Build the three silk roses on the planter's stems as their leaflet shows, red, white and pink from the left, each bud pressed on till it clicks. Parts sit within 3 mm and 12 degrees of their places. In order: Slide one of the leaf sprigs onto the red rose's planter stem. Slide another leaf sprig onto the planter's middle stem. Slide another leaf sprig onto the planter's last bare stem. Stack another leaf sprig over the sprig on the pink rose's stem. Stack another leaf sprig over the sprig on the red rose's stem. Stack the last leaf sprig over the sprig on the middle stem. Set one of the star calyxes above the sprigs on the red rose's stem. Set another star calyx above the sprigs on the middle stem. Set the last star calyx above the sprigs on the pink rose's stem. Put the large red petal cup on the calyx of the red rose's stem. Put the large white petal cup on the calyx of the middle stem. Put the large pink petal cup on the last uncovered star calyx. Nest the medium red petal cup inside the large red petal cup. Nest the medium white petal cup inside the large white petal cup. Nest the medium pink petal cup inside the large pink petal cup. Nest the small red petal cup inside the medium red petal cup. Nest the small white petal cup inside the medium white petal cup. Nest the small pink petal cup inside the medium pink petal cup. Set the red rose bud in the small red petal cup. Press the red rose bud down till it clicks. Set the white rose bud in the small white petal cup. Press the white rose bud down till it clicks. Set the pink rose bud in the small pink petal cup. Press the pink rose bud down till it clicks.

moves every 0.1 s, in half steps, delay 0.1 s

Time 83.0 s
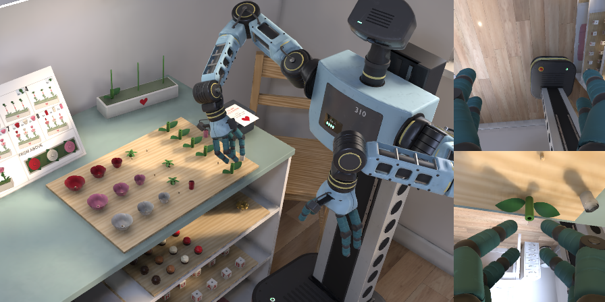C537 R532778618543587475551500586024t519480631i519520631m481520631r481480631e537699695 L579726489500600500436500577111t519566631i519434631m481434631r481566631e654685485

R502502502
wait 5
R500500502
hold
hold
hold
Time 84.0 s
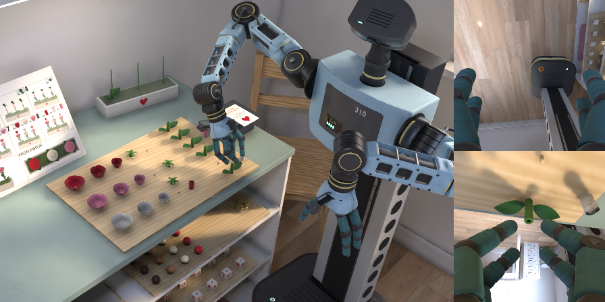C537 R531779618543587475551500586024t519480631i519520631m481520631r481480631e537700695 L579726489500600500436500577111t519566631i519434631m481434631r481566631e654685485

R506504497
R511510494
R515520492
R517524493
R513522494
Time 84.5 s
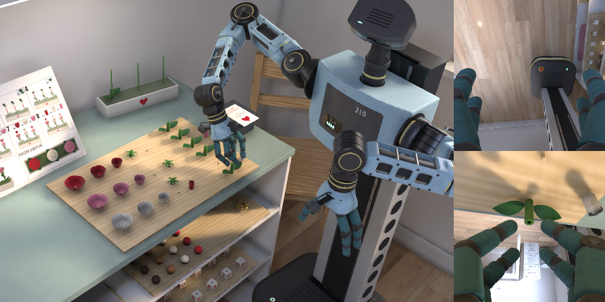C537 R533781617543587475551500586024t519480631i519520631m481520631r481480631e536700695 L579726489500600500436500577111t519566631i519434631m481434631r481566631e654685485

R508518497
hold
hold
R502500502
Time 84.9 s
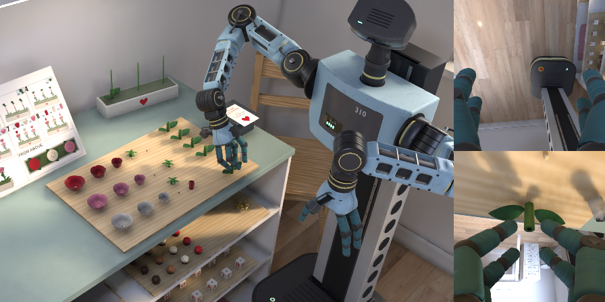C537 R534784616543587475550500586024t519480631i519520631m481520631r481480631e535702694 L579726489500600500436500577111t519566631i519434631m481434631r481566631e654685485

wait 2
Rt500505500i500494500m500496501r500504501
hold
Rt500505500i500494500m500495500r500504500
Rt500505500i500494500m500494500r500506500
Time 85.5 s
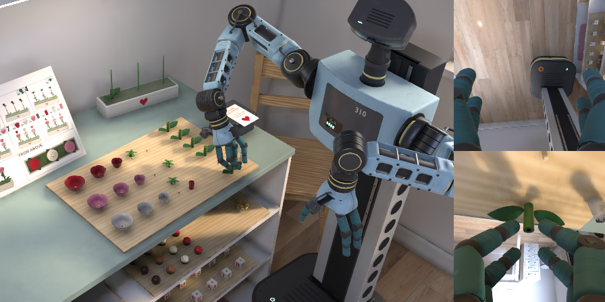C537 R534784616543587475551500586017t519483631i519516631m481517631r481483631e535702694 L579726489500600500436500577111t519566631i519434631m481434631r481566631e654685485

Rt500505500i500494500m500494500r500506500
Rt500505500i500494500m500494500r500505500
Rt500500499i500499500m500494500r500506500
Ri500499499m500494500r500506500
